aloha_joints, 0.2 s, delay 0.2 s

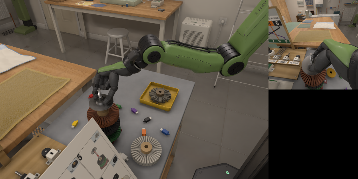R joints 14 8 96 -61 61, 624 -206 200, 44 40 -80, 69 -73 1, 16, tips 16 23 125, 15 66 126, 7 44 66, -10 42 59. Torso joints 852. Camera 604 251 594, -15 -76 -63, -98 21 -1
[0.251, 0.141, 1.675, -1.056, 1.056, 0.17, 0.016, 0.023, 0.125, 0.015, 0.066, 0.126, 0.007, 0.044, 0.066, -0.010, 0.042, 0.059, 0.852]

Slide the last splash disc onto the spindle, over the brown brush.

[0.232, 0.135, 1.590, -0.950, 1.042, 0.01, 0.016, 0.030, 0.123, 0.016, 0.059, 0.125, 0.007, 0.044, 0.066, -0.011, 0.042, 0.058, 0.852]
